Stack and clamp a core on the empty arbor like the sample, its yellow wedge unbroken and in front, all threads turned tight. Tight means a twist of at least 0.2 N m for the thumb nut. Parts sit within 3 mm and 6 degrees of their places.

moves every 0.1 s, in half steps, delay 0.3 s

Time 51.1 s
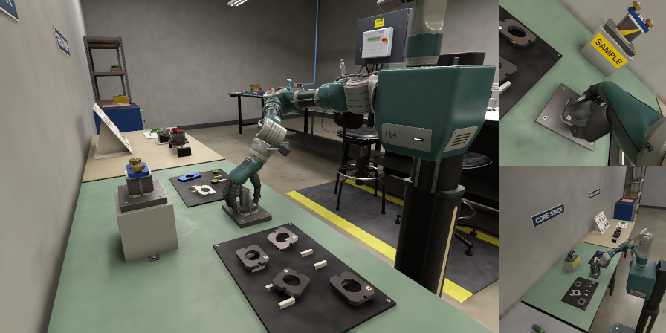C518 R495591442501600501411501455051t515513624i521579625m504580625r487579622l472576609e529526534

Rt500504500i500498500m500499500r500499500
Rt500499500i500501500m500501500r500501500l500501500
Rt500499500i500501500m500501500r500502500l500502500
Rt500498500i500502500m500502500r500503500l500503500
R504496499t500498500i500503500m500503500r500503500l500503500
R502474499t500494500i500506500m500507500r500506500l500507500
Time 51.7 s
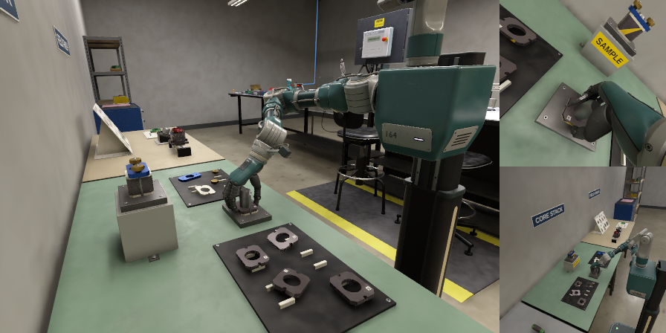C518 R495591442501600501411501455054t515511624i521581625m504581625r487580622l472576609e529526534

R502446499t500490500i500511500m500512500r500511500l501512499
R501412498t500490500i500511500m500511500r500511500l501513498
R504392493500498500500
R511394474497482505500
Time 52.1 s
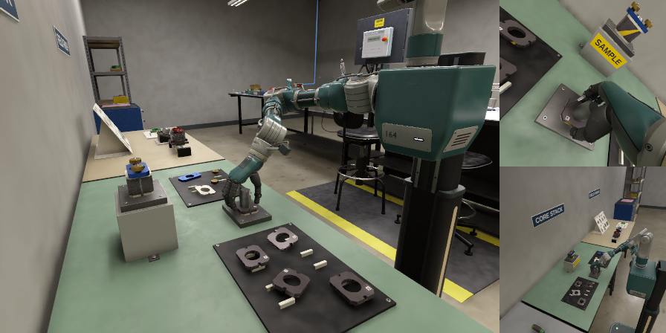C518 R495586442501600501411501455066t515506625i521587626m504588625r487587622l472584610e529525535

R520414453494462510500l499503499e495476497
R527448434494446514500
R533478426492440517500
R536500421492436517500l500501500
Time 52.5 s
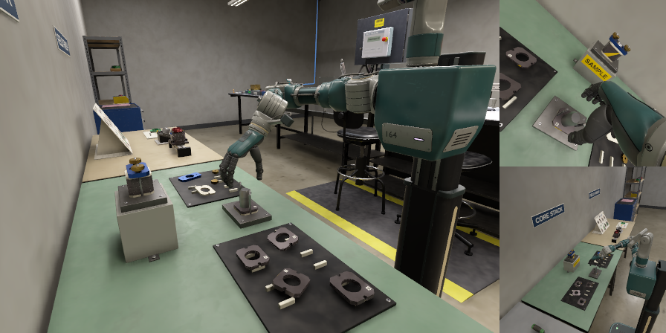C518 R497566438497600499417497444080t515499624i521594626m504595625r487594622l473593608e529520535

R536504421493436519500l500501500
R536506421495436518500
R536510421495438520500
R534512420496438522500
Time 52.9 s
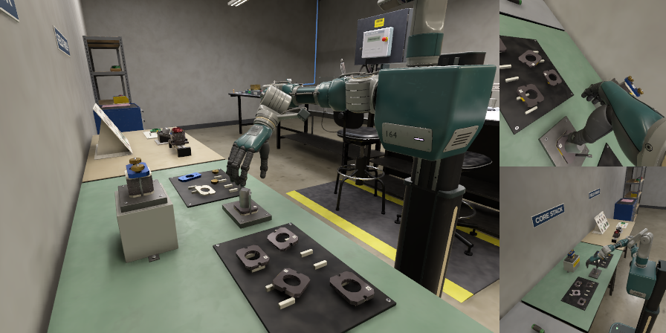C518 R503564422487599491450486415080t515499624i521594626m504595625r487594622l472596607e525521530

R534514420496438524500e465508450
R534516422496436524500e464500448
R535520424497438526500
R535522424499438525500
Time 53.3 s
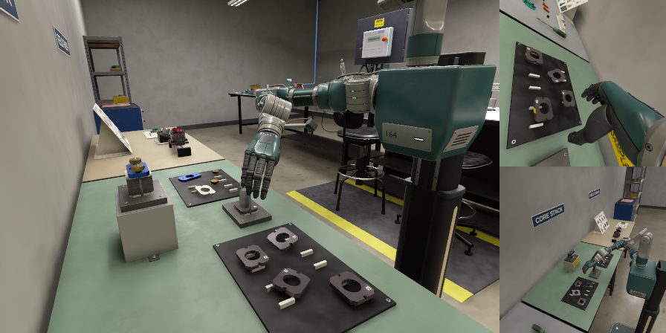C518 R509566406479596481494479402080t515499624i521595626m504595625r487594622l472596607e518523520

R534524422499440527500
R534526422499440527500
R535530424500440529500
R531528427500442529500
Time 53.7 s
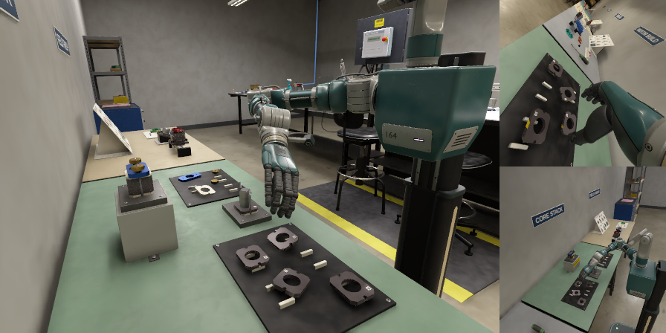C518 R516570389473591469540482410080t515499624i521595626m504595625r487594622l472596607e510524506

R529528432499446527500
R525522447500458521500
R519516464500472515500
R510506483500486508500
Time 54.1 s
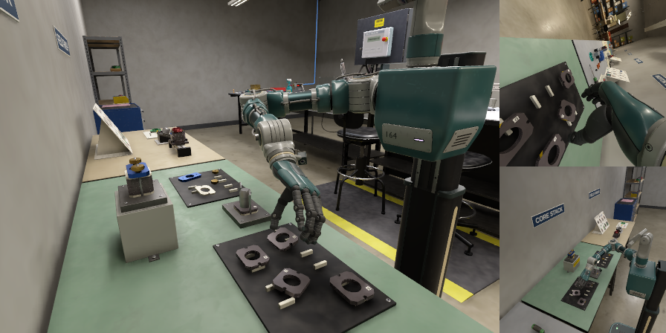C518 R522576374470585457575493434080t515499624i521595626m504595625r487594622l472596607e505526488

R505502495
hold
hold
hold
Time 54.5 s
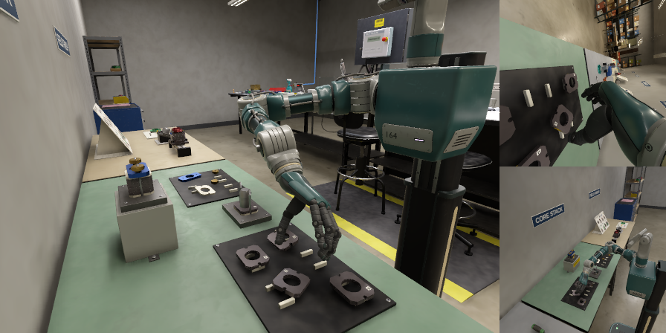C518 R524578369471584454583499445080t515499624i521595626m504595625r487594622l472596607e505528482

hold
hold
R504500499
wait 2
R496510493513500494500t500505500i500496500m500495500r500496500l500497501
R489518484528500488500
R480528472543498484500i500496500m500495500r500495500e496490414
R477534469550498480500i500499500m500499500l500498501e501488394
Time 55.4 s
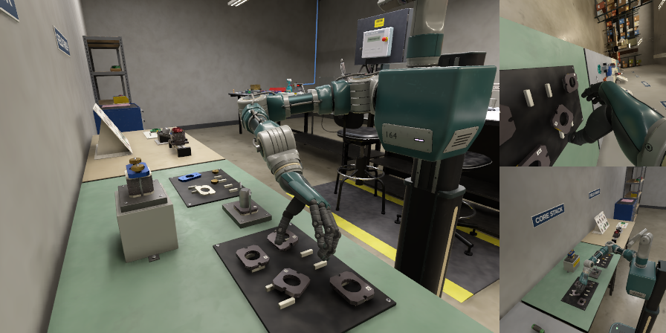C518 R524579369471584454583498444080t515499624i521594626m504595625r487594622l472595607e505528481

R482538472545500481500t500507500i500496500m500498500
R488540480534500486500t500501500i500499500m500499500
R494538493519500495500t500506500i500497500m500497500
R499534498t500498500i499500500m500499500
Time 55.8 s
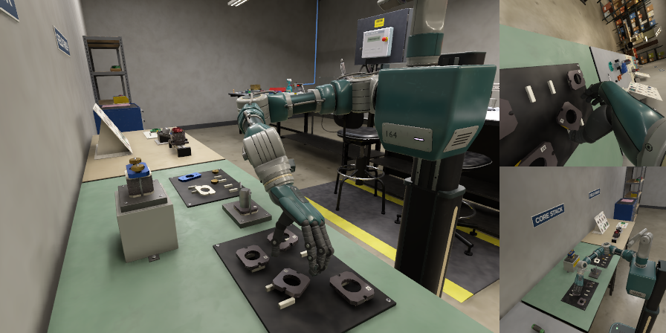C518 R520586365483597482584505446071t515504624i521590625m504590625r487589622l472592608e505526462

R502520501i499500500
R502508499i500501500m500501500
hold
hold
